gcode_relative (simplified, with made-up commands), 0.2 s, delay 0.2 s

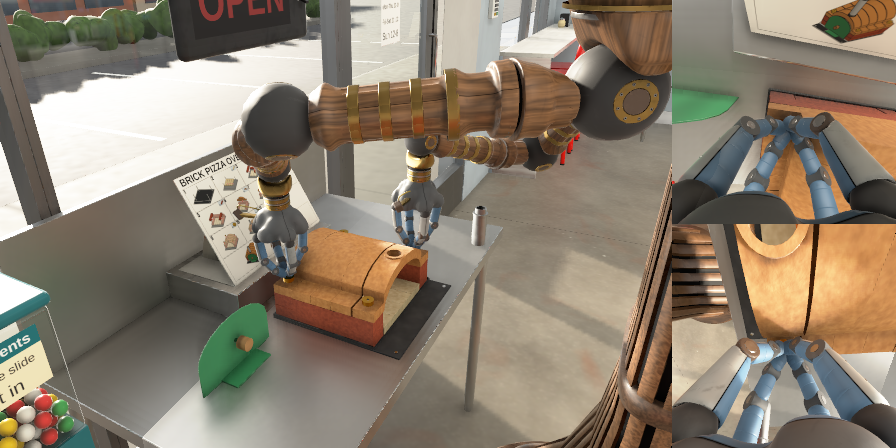R 501 -137 131, 1 2 -100, 67 -74 0, 2, tips 0 -10 178, 9 -1 178, 5 11 178, -8 2 178. L 730 136 128, 1 -5 -100, 82 -57 4, 0, tips 0 12 178, 6 -3 175, -8 -6 175, -12 9 178. Base. Camera 37 1026 787, 47 -77 -43, -86 -50 -4

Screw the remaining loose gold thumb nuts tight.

T1 G91 G1 X2.6 Y0.3 Z15.2 A0.4 B-0.4 C0.6 S0.0
T2 G91 G1 X10.6 Y-0.8 Z17.9 A-2.0 B-0.6 C1.2 S0.0
T2 M100 (ring) -1.2 -0.3 0.2
M100 (base) -0.5 -0.1 0.0
